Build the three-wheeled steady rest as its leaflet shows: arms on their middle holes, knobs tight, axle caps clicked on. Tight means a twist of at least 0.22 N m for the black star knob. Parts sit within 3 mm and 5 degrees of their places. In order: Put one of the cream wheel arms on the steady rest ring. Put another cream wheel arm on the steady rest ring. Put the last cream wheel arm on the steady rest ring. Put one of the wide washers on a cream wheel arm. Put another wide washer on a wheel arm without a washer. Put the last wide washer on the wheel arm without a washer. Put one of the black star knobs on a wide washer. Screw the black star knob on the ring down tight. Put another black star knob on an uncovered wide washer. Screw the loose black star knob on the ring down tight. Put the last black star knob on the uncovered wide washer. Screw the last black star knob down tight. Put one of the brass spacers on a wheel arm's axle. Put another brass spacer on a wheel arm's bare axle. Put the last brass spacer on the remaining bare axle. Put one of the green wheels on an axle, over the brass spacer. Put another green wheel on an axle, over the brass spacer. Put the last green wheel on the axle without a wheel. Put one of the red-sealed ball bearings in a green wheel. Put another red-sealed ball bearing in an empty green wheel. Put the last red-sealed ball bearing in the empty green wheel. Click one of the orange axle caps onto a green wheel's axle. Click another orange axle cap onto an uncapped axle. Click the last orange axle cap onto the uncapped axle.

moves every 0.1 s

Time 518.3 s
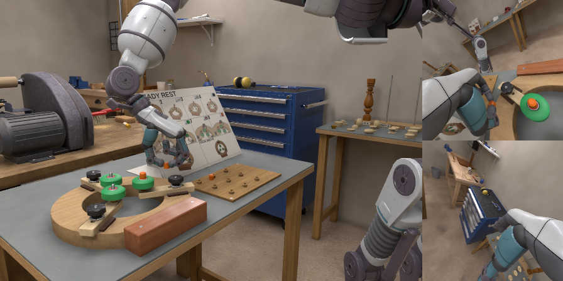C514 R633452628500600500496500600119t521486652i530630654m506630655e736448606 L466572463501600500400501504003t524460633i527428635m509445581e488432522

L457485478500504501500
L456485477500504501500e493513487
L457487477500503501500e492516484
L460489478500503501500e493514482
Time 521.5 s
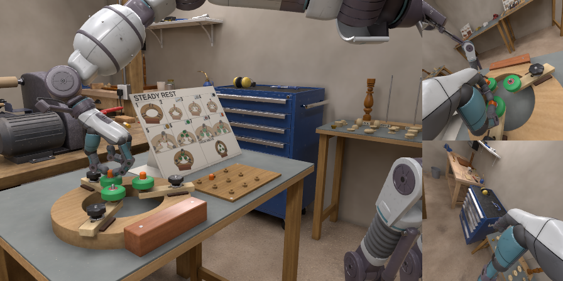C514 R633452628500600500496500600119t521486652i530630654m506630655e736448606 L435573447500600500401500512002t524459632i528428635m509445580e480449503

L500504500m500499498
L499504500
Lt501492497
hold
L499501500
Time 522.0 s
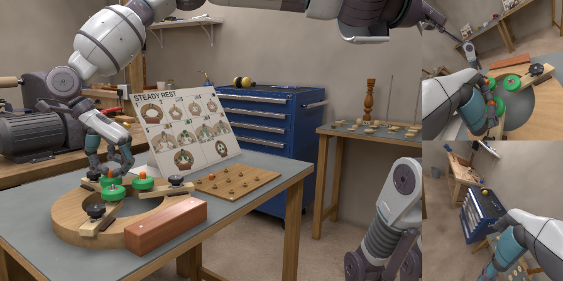C514 R633452628500600500496500600119t521486652i530630654m506630655e736448606 L435573446500600500401500512002t524459632i527428635m509444579e480449503

L499499500
L499498500
L500497501
L500496501
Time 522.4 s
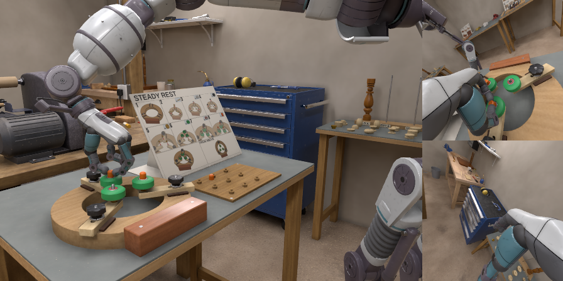C514 R632452628500600500496500600119t521486652i530630654m506630655e736448606 L435572446500600500401500512002t524459633i527428636m509444579e480448503

hold
L500497500
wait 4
Lt501496498i501505497
Lt500500499i500501500
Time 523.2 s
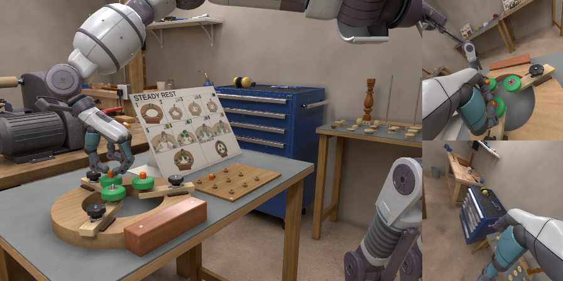C514 R632452628500600500496500600119t521486652i530630654m506630655e736448606 L435572446499600500401499512001t524458633i527429636m509444579e481448503

Lt500501500i500499500
hold
Lt500502500i500499499
Lt500502500i500498499
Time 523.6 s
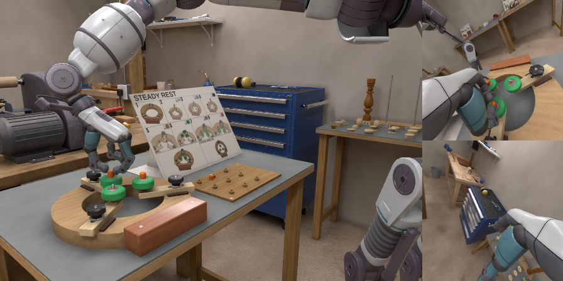C514 R633452628500600500496500600119t521486652i530630654m506630655e736448606 L435571447499600500401499512004t523460633i527427636m509444579e481448504

Lt500505500i499494499m500500501
Lt500505501i499492500m500501506
L500500500t500503501i499495500m500500507
Lt501500501m500500507
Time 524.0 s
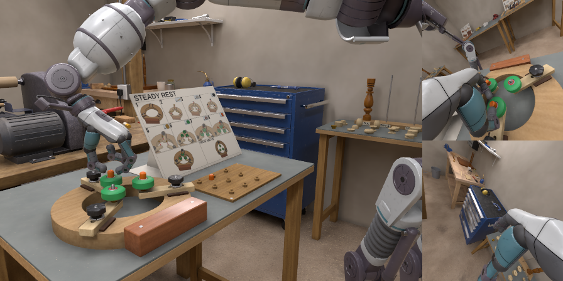C514 R633452628500600500496500600119t521486652i530630654m506630655e736448606 L435571447500600500401500512011t523464633i526420636m509445584e481448504

L500498500t501502500i500498499m500500507
L500495500m500501506
L501491501m500501505
L504486502i500499500
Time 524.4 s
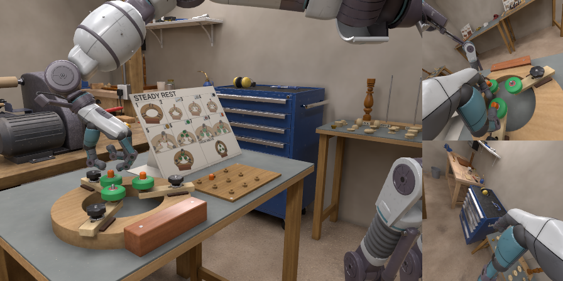C514 R632452628500600500496500600119t521486652i530630654m506630655e736448606 L435569447499600500401499512013t524466633i526418635m509446592e481447505

L511485506
L520489511500499499500m500500501
L528494517500497499500
L534499522500496500500e509481524
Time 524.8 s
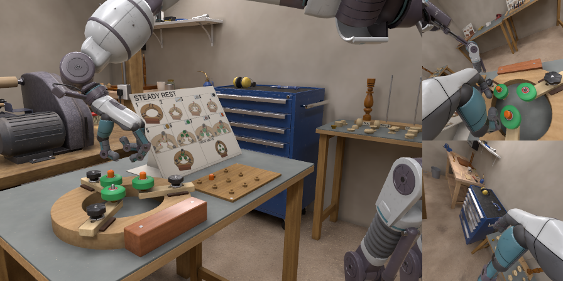C514 R633452628500600500496500600119t521486652i530630654m506630655e736448606 L443565451500600500401500510013t524466633i526418635m509446593e483440512

L538503527500496500500e510482526
L541507531500496499500e511483526
L542510533500496499500
L541513534500496499500
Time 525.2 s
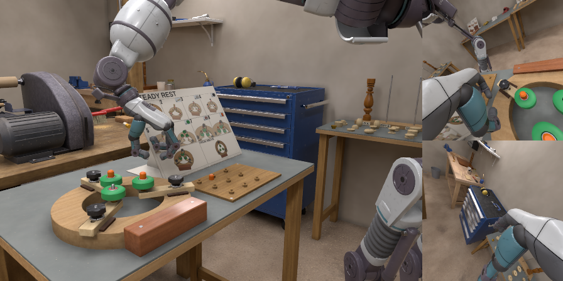C514 R633452628500600500496500600119t521486652i530630654m506630655e736448606 L462568465499600500400499504014t524466633i526418635m509446593e488432522

L541514534500496499500
L540513534500496499500e509490517
L541513533500496499500e508492515
L542512533500497499500e508491513
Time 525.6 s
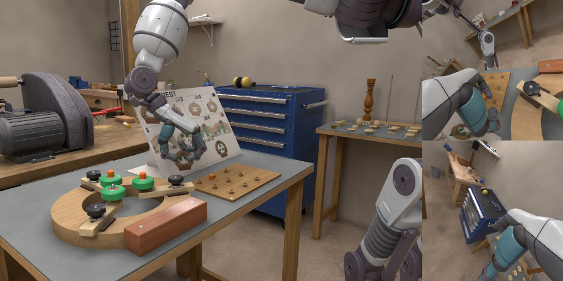C514 R633452628500600500496500600119t521486652i530630654m506630655e736448606 L480574479499600500400499498014t524466633i526418635m509446593e492427529

L542511530500497499500e507492510
L539511525500497499500e506494509
L533512520e503499506
L525513515e500501501
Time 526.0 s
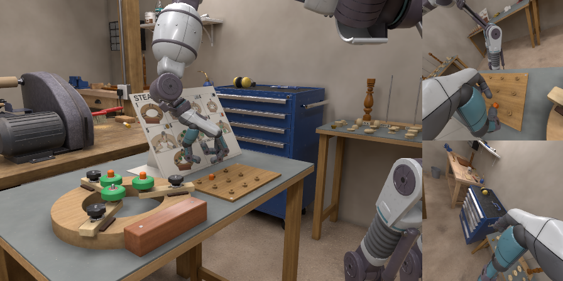C514 R633452628500600500496500600119t521486652i530630654m506630655e736448606 L494578488499600499400499495014t524466633i526418635m509446593e495424533

L517513509e498504499
L510512504
L503508503
L501505501
